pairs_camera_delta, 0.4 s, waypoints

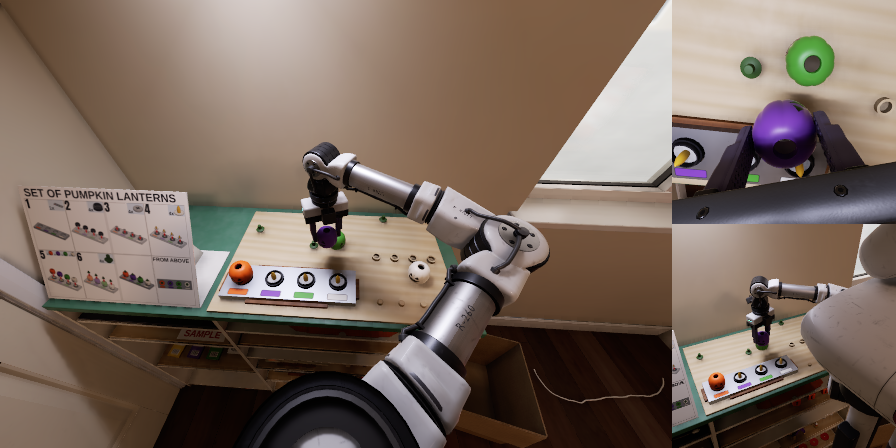R -27 29 639, 1 73 68, 96 -21 20, 57. Base. Camera 1449, 0 -73 -68

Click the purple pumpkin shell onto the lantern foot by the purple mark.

position x=-110 y=+47 z=-48 rotation rx=-0.5 ry=-19.2 rz=-17.7 grip=-10 | base forward=+0 left=+0 turn_left=+0.0
